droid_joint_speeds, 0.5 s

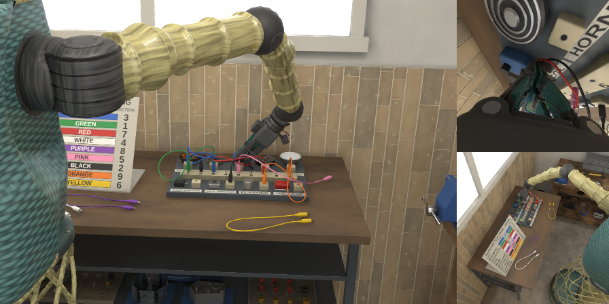R joints 97 30 20 53 17 -56 47, 929 -384 64, 11 62 -78, -98 -6 -18, 2. Torso joints 843. Base. Camera -933 -657 775, 92 16 -35, 18 -98 2

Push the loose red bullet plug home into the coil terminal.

[0.07, 0.02, -0.02, 0.04, -0.01, -0.01, 0.02, 1.00, 0.000, 0.000, 0.000, 0.000]
